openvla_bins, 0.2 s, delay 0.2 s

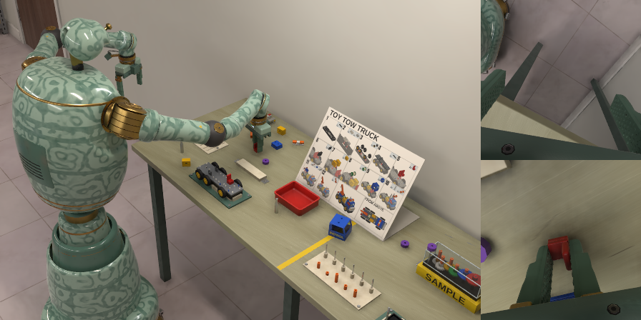R 69 -50 2449, 1 81 59, -54 -49 68, 19. L -454 -300 2577, 0 81 58, 50 -50 70, 110. Base. Camera 1410, 0 -81 -58

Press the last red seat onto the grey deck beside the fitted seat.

119 120 97 127 126 125 0 128 128 128 128 128 128 255 128 128 128
